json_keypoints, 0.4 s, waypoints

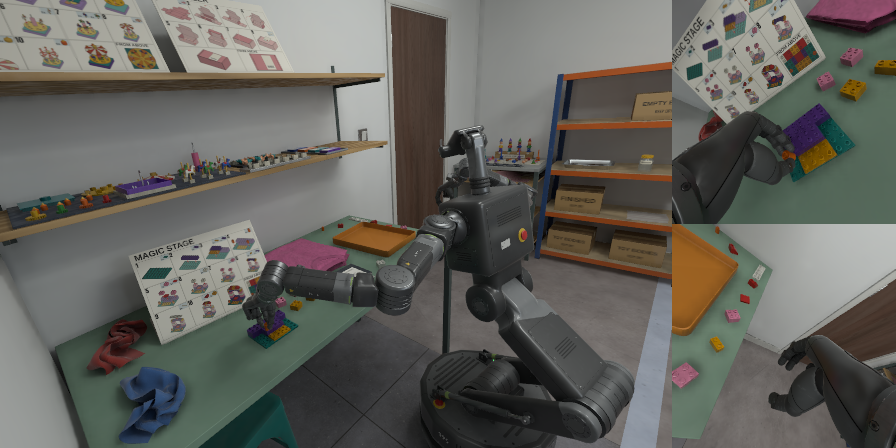R 449 -300 134, 0 0 -100, 100 0 0, 44, tips 15 17 125, 24 76 125, 6 76 125, -10 40 66, -21 39 60. L 254 769 60, 0 2 -100, -98 -21 -1, 7, tips 15 -34 124, 24 -54 125, 7 -57 125, -10 -43 56, -22 -42 51. Base. Camera -562 1006 648, 79 -50 -34, -56 -82 -9
{"right": {"points": [448.1, -299.8, 253.8, 416.6, -299.9, 133.6, 480.6, -300.1, 133.9], "thumb": [15.1, 17.1, 124.5], "index": [23.7, 76.2, 125.3], "middle": [5.8, 76.1, 125.1], "ring": [-9.9, 40.0, 66.0], "little": [-21.5, 38.6, 59.6]}, "left": {"points": [253.3, 766.5, 179.9, 240.6, 765.8, 59.8, 267.0, 771.4, 60.0], "thumb": [15.1, -33.5, 123.8], "index": [24.0, -54.4, 125.0], "middle": [6.5, -56.7, 125.3], "ring": [-10.1, -42.8, 55.7], "little": [-21.9, -41.5, 50.8]}, "base": [0.0, 0.0, 0.000]}

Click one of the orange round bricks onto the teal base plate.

{"right": {"points": [448.3, -300.1, 253.5, 416.8, -300.2, 133.4, 480.7, -300.3, 133.6], "thumb": [15.0, 17.3, 124.5], "index": [23.2, 75.9, 125.3], "middle": [5.8, 75.8, 125.1], "ring": [-10.0, 40.0, 66.0], "little": [-21.0, 39.1, 59.3]}, "left": {"points": [248.9, 789.1, 159.7, 239.3, 790.2, 39.7, 258.8, 794.7, 39.8], "thumb": [15.1, -43.5, 121.3], "index": [22.9, -50.5, 123.4], "middle": [6.0, -49.3, 121.9], "ring": [-10.6, -42.4, 55.9], "little": [-21.2, -40.8, 51.7]}}
